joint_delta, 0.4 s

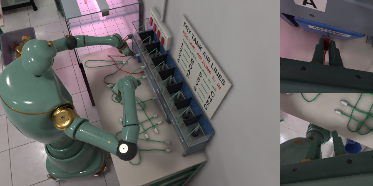R joints 110 69 -84 127 152 -111 82, 356 -243 255, -8 26 -96, 24 -93 -27, 26. L joints 71 18 -64 61 68 -72 44, 702 134 50, 51 -15 -84, -27 -96 0, 12. Torso joints 318. Base. Camera 46 -800 1351, 33 41 -85, 80 -60 2

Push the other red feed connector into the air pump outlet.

R499499499497499500498500 L515466504428502524458488
